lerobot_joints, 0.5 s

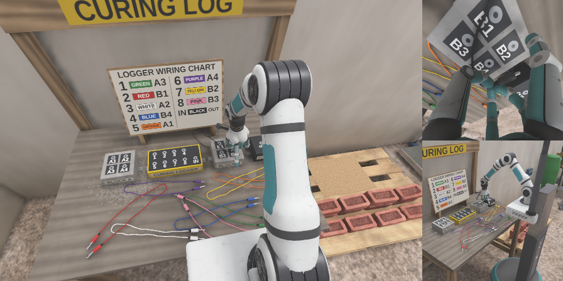R joints 4 41 102 -14 37 99, 601 -70 116, 1 -15 -99, -3 -99 15, 1, tips 0 -10 133, 90 -29 145, 7 8 133, -4 2 134, -99 -32 141. Torso joints 804. Base. Camera 19 173 896, 63 -12 -76, -18 -98 0
{"j1.pos": 3.6, "j2.pos": 40.8, "j3.pos": 101.8, "j4.pos": -14.2, "j5.pos": 36.9, "j6.pos": 99.1, "grip.pos": 0, "thumb_x.pos": 0.0, "thumb_y.pos": -10.4, "thumb_z.pos": 132.7, "index_x.pos": 89.5, "index_y.pos": -29.0, "index_z.pos": 144.5, "middle_x.pos": 6.8, "middle_y.pos": 7.7, "middle_z.pos": 132.6, "ring_x.pos": -3.8, "ring_y.pos": 2.5, "ring_z.pos": 133.7, "little_x.pos": -99.0, "little_y.pos": -32.3, "little_z.pos": 140.5, "t1.pos": 804.1, "forward.pos": 0.0, "left.pos": 0.0, "turn_left.pos": 0.0}

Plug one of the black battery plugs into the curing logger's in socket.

{"j1.pos": -7.4, "j2.pos": 35.6, "j3.pos": 113.7, "j4.pos": -31.4, "j5.pos": 36.2, "j6.pos": 83.8, "grip.pos": 0, "thumb_x.pos": 0.0, "thumb_y.pos": -3.7, "thumb_z.pos": 127.0, "index_x.pos": 89.5, "index_y.pos": -29.2, "index_z.pos": 144.3, "middle_x.pos": 1.9, "middle_y.pos": 3.0, "middle_z.pos": 127.8, "ring_x.pos": 2.0, "ring_y.pos": -2.1, "ring_z.pos": 129.0, "little_x.pos": -93.7, "little_y.pos": -30.0, "little_z.pos": 143.0, "t1.pos": 804.1, "forward.pos": 0.0, "left.pos": 0.1, "turn_left.pos": 0.0}
